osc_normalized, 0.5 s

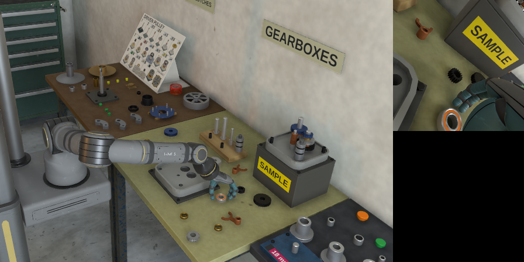R 481 -297 15, -1 0 -100, 94 -35 0, 47, tips 13 10 104, 20 69 106, 5 69 105. Base. Camera -259 -1198 947, 49 71 -51, 84 -54 6

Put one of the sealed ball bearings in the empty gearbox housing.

[0.002, -0.001, -0.003, 0.000, 0.000, 0.000, 0.09, -0.001, 0.035, 0.000, 0.000, -0.033, 0.000, 0.000, -0.033, 0.000, 0.000, 0.000, 0.000]
